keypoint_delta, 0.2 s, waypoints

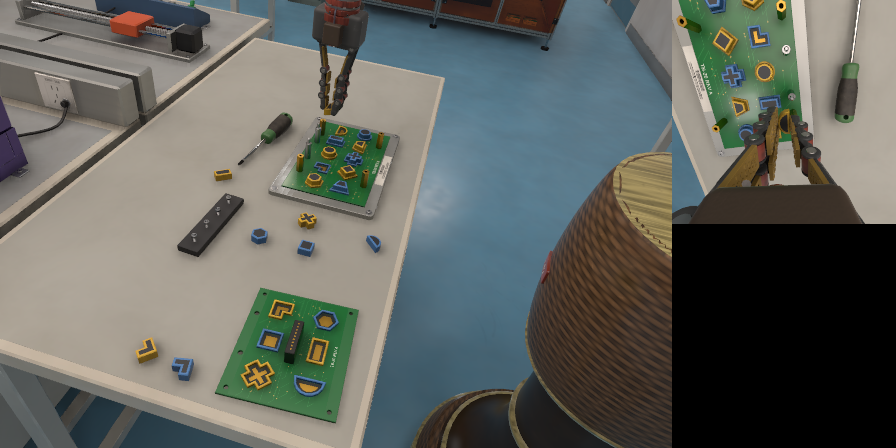R 37 431 887, -1 100 0, -94 -1 35, 14. Camera 531, 7 65 76, 99 -11 0

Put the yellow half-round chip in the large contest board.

R530526529496500506508500497
